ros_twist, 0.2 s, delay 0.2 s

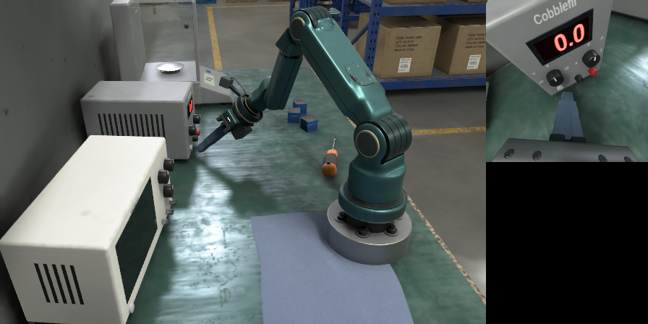R 292 -333 30, 67 -26 -69, -59 -75 -29, 0. Camera 279 599 523, -8 -86 -50, -100 10 -1

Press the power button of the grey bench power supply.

twist: {linear: {x: 0.017, y: -0.005, z: -0.004}, angular: {x: 0.00, y: 0.00, z: -0.02}}
gripper: {position: 0.000}
